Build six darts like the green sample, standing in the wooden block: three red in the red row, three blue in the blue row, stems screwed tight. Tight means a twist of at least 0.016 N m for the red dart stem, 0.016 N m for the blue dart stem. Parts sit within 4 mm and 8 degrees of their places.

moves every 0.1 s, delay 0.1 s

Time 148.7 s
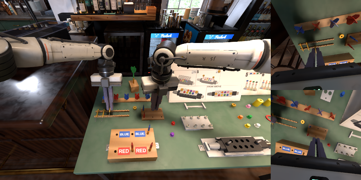C543 R523599330500600500598500520006e590522296 L471610336499597475600501498007e421518300

R496453501499481500500 L523480502531515496500
R495452501500479499500 L526480500530518494500
R494453501500479499500 L528480499530520492500
R493457501500480500500 L529480498529521490500
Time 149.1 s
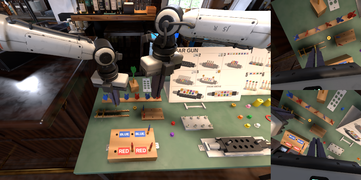C543 R521578331500600500587500549006e586514295 L481600337506597522597500474007e413504293

R491466501500484500500 L530480496527521488500
R489475501500489500500 L532480495526522486500
R485485502500493500500 L532479494525521484500e465533496
R482493502 L531478494523520482500
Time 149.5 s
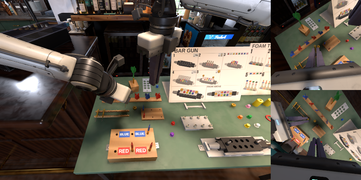C543 R516564331500600500575500566006e580509296 L495592335535578552583500444007e402509289

R480498501e483495502 L525480495520517483500
R481500501 L520484496515514486500
R484501501 L512490498509508491500
R488501501
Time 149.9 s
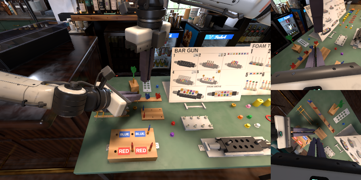C543 R508563331500600500574500567006e573508297 L506584332563552558568499426007e392524287

R493500500
hold
R500500500
hold
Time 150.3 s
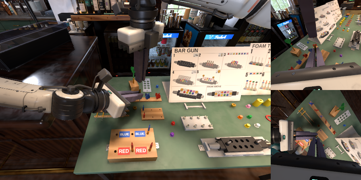C543 R505563331500600500574500567006e571508297 L506583332565550558567500426007e392525287

hold
R500502500
R500505501
R501510501
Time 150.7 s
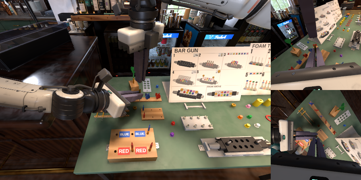C543 R505564332500600500574500567006e571509297 L506583332564550558567500426007e392525287

R501513501
R500514501
R500515500
R500513500
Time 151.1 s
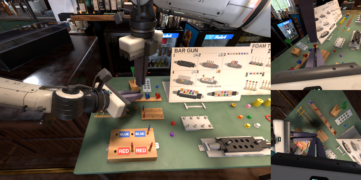C543 R506570332500600500574500567006e572512298 L506583332564550558567500426007e392525287

R500509500
R500507500
R500506500
R500505500
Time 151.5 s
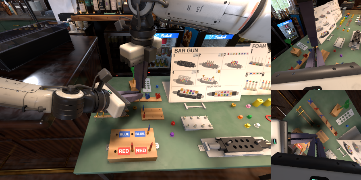C543 R506573332500600500574500567006e573513299 L506583332564550558567500426007e392525287

R500504500500502500500
R500503500500522500500
R500502500500545500500e499492498
R500499500500556500500
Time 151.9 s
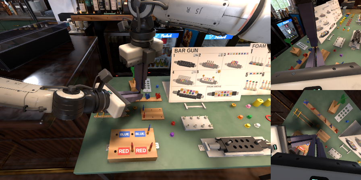C543 R505574332500600500592500539006e573512298 L506584332564550558567500426007e392525287

R500496500500555500500
R500496500500536500500
R500498500500513500500
hold
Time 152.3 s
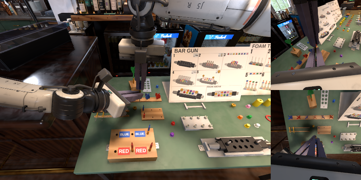C543 R506573332500600500599500485006e572510297 L506583332565550558567500426007e392525287

R500499500500500500500
R500499500500503500500
R500500500500522500500
R500501500500545500500e497491497
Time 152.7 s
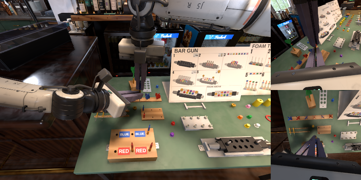C543 R505573332500600500596500471006e572509297 L506583332564550558567500426007e392525287

R500501500500556500500
R500500500500558500500
R501500500500558500500
R501500500500559500500e497488495
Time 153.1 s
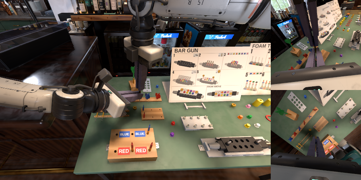C543 R505573332500600500540500408006e571505296 L506583332564550558567500426007e392525287

R500500500500559499500
R500500500500558499500
R500500500500558500500
R501500500500559500500e495486493
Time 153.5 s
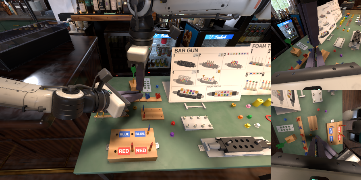C543 R506573332500600500453500412006e570500293 L506583332564550558567500426007e392524287

R500500500500559500500
R500500499500558499500
R500500499500558499500
R500500500500558500500
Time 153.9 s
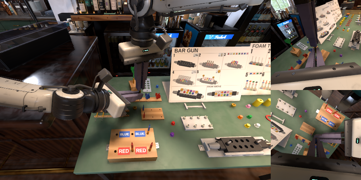C543 R506573332500600500402500482006e567494290 L506583332564550558567500426007e392524287

R500500500500558500500e490485491
R500500500500559499500
R500500500500559499500
R500500500500558500500
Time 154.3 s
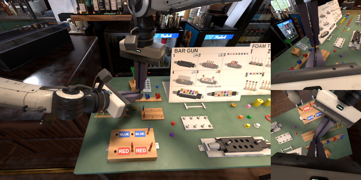C543 R506574332500600500425500566006e562488286 L506584332564550558567500426007e392525287

R500500500500558500500e491491492
R500500499500556500510e493494494
R500500499500536500500
R500500500500513500500
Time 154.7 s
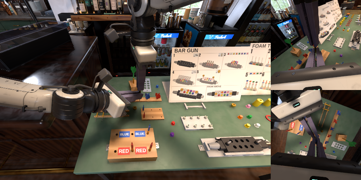C543 R505574332500600500490500599016e559485284 L506583332564550558567500426007e392524287

hold
R500500500500497500500
R500500500500477500500e511511510
R500500500500454500500
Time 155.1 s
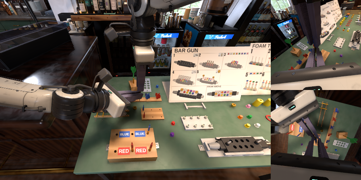C543 R505573332500600500477500597016e561487285 L506583332564550558567500426007e392525287

R501500501500444500500
R500500500500442500500
R500500500500441500500
R500500500500441500500
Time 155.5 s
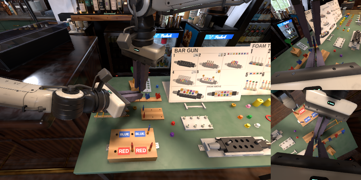C543 R506573332500600500410500545016e567494290 L506583332564550558567500426007e392525287

R500500500500442500500
R500500500500442500500
R500500500500442500500e505510505
R500500500500442500500
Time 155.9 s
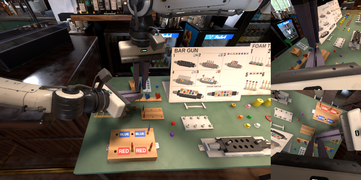C543 R506573332500600500409500458016e569499293 L506583332564550558567500426007e392525287

R500501500500441500500
R500501500500441500500
R500500500500442500500
R500500500500442500500e503508503
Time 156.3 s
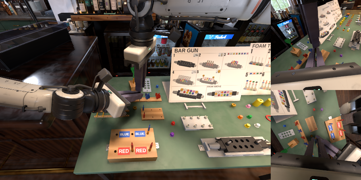C543 R506573332500600500476500403016e571505296 L506583332564550558567500426007e392524287

R500500500500441500500
R500500499500441500500
R500500500500442500500e501505502
R500500500499442500500
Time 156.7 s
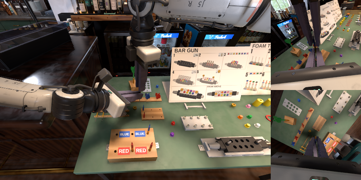C543 R506573332500600500561500421016e572508297 L506583332564550558567500426007e392524287

R500500500500441500500
R500501500500441500500e500507503
R500500500500442499500
R499500500500442500500
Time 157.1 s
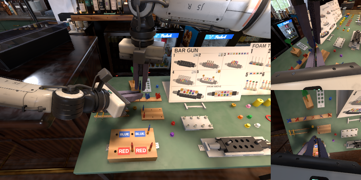C543 R506573332500600500600500498016e572511298 L506583332564550558567500426007e392524287

R500500500500441500500
R501500500500444500484
R500500500500464500500
R500500500500487500500
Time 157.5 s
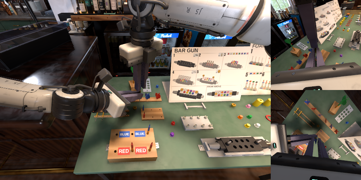C543 R506573332500600500574500567016e573515299 L506583332564550558567500426007e392524287

hold
hold
hold
R500500500500503500500
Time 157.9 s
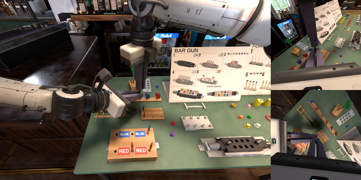C543 R506573332500600500573500568006e573515299 L506583332564550558567500426007e392524287

R500500500500523500500e499493498
R500500500500545500500
R500500500500556500500
R500500500500558500500
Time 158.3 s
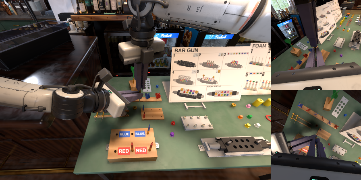C543 R506573332500600500598500518006e573512298 L506583332564550558567500426007e392524287

R500500500500558500500
R500500500500559500500e500489496
R500500500500559500500
R500500500500558500500
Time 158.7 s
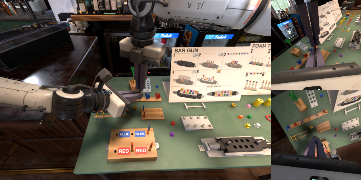C543 R505574332500600500575500434006e572508297 L506583332564550558567500426007e392525287

R500500500500558500500
R501500500500559500500
R500500500500559500500e497488495
R501500500500558499500
